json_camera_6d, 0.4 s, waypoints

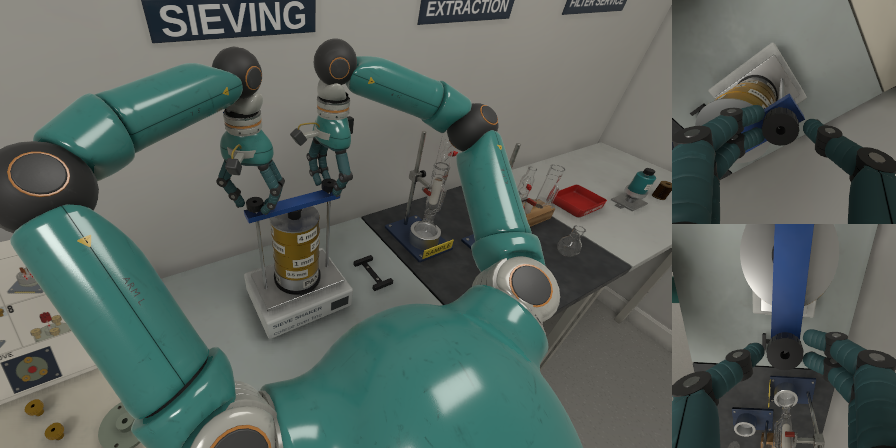R -13 -85 741, -5 78 62, -58 -53 62, 35, tips 0 -27 146, 12 25 146, -12 25 146. L -157 -42 680, -4 78 63, -99 -12 8, 35, tips 0 26 145, 12 -26 147, -12 -25 146. Base. Camera 729, 4 -78 -63
{"right": {"position": [-0.013, -0.085, 0.741], "rotation": [-0.816, 0.324, -0.479, -0.576, -0.530, 0.622], "gripper": 0.035, "thumb": [0.000, -0.027, 0.146], "index": [0.012, 0.025, 0.146], "middle": [-0.012, 0.025, 0.146]}, "left": {"position": [-0.157, -0.042, 0.680], "rotation": [-0.134, 0.620, -0.774, -0.990, -0.118, 0.077], "gripper": 0.035, "thumb": [0.000, 0.026, 0.145], "index": [0.012, -0.026, 0.147], "middle": [-0.012, -0.025, 0.146]}, "base": [0.000, 0.000, 0.000]}

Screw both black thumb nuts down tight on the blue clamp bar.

{"right": {"position": [-0.012, -0.086, 0.742], "rotation": [-0.161, 0.606, -0.779, -0.986, -0.137, 0.097], "gripper": 0.035, "thumb": [0.000, -0.027, 0.146], "index": [0.012, 0.025, 0.146], "middle": [-0.012, 0.025, 0.146]}, "left": {"position": [-0.157, -0.042, 0.679], "rotation": [0.612, 0.518, -0.597, -0.790, 0.360, -0.497], "gripper": 0.035, "thumb": [0.000, 0.026, 0.145], "index": [0.012, -0.025, 0.147], "middle": [-0.012, -0.025, 0.146]}, "base": [0.000, 0.000, 0.000]}
